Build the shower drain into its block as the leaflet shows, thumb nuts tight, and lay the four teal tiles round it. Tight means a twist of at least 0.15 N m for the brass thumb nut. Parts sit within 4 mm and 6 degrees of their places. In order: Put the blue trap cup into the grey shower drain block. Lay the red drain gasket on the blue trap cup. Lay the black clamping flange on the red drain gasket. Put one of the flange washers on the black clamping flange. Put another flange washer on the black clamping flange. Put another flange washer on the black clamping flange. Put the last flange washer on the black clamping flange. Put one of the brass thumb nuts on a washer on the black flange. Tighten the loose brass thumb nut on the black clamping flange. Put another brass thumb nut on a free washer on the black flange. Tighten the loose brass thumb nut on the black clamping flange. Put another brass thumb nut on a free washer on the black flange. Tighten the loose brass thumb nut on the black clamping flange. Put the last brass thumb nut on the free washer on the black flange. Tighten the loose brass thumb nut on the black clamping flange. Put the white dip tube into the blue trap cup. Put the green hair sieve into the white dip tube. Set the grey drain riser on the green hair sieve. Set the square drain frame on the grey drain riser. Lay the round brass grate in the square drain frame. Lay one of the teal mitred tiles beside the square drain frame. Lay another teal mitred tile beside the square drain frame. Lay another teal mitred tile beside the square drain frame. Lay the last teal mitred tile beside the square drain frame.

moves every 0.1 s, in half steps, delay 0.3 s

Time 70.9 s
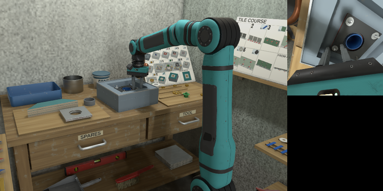C519 R495608584500600500404500528032

R598464543500486500500
R622478552498482501500
R634486559498480499500
R641492561498478498500
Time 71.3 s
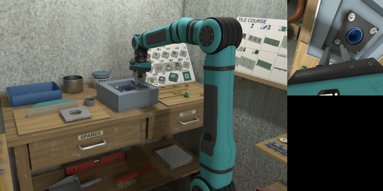C519 R502601587500600500403500524032

R643496562500478498500
R644498561500478498500
R644498561500478498500
R643498561498478498500
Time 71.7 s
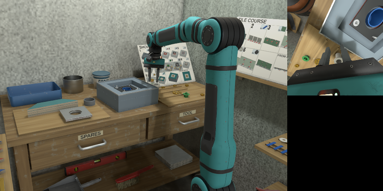C519 R520599596500600498401500515032

R643498561498478498500
R643498561498478498500
R643500562498478498500
R643498562498478498500
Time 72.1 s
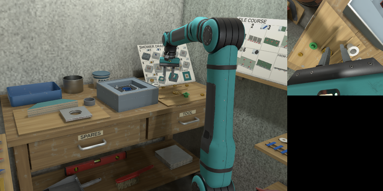C519 R544599607500600497400500502032

R644498562498478498500
R644498560498478498500
R643504561498478500500
R641510561500478500500
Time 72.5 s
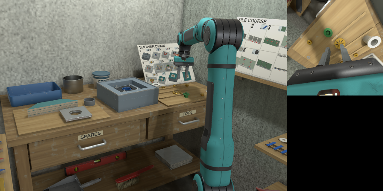C519 R566599617501600496401500490032

R638524561500478500500
R632538558498480498500
R616560550498482498500
R593580540499486498500
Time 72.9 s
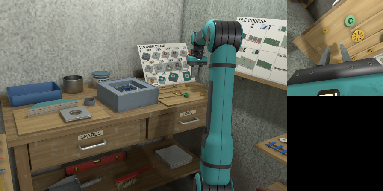C519 R588601626500600495402499478032

R563584526501490498500
R536574513
R517550505
R506526500
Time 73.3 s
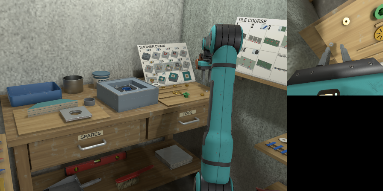C519 R603610633501600494404500471032

hold
R499500497500500500500
R499498497
hold
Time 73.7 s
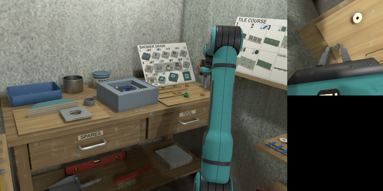C519 R607618635502600495405500469032

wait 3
R499496497
hold
hold
R499510497500500500497
R499522497
R499530497
R501528498
R501520498
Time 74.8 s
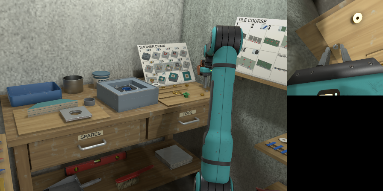C519 R606619635502600494405500469029

hold
R499504497
hold
R499498497500500500486
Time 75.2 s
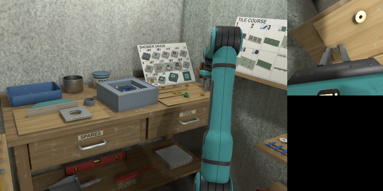C519 R606624635502600494405500469029

hold
hold
hold
hold
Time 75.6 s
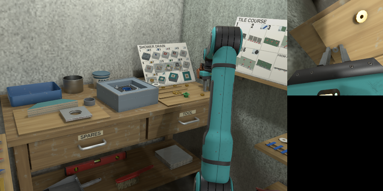C519 R606624634502600494405500469017

hold
R499490497
R499480497
R499472497
R501468498
R501472498
hold
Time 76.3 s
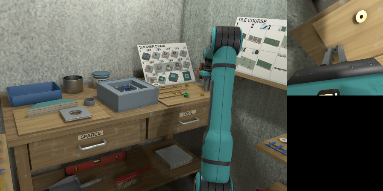C519 R606623635502600494405500469018

hold
hold
hold
R497474497
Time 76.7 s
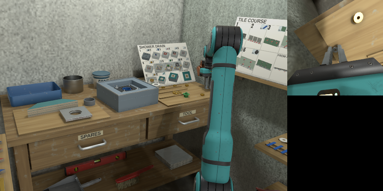C519 R606619635502600494405500469018

R491450495
R470422488
R447406483
R414410472
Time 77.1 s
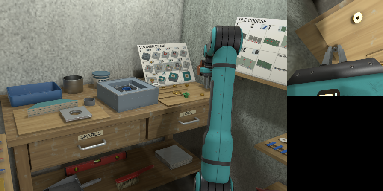C519 R606617635502600494405500469018

R389422466
R369446462
R358462458
R354480457
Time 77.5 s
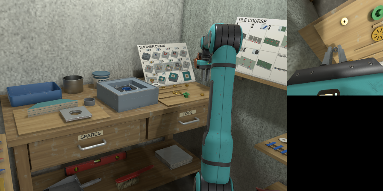C519 R596604632502600494405500469018

R352488456
R350494456
R350496456
R350496456
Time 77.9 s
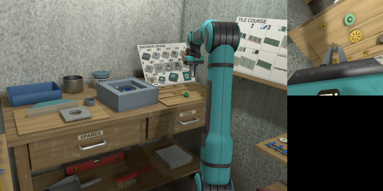C519 R574600625502600494405501469018

R350498456
R350498455
R350498456
R350498455501500503500
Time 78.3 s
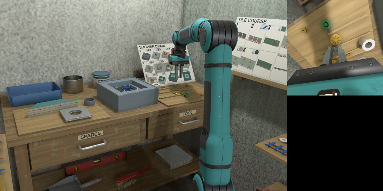C519 R551599619502600494405500469018

R350498456
R350498455
R350498455
R350498457
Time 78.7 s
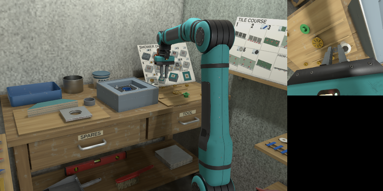C519 R528599613502600495405500469018

R350498457
R356500457
R368502461
R391504466
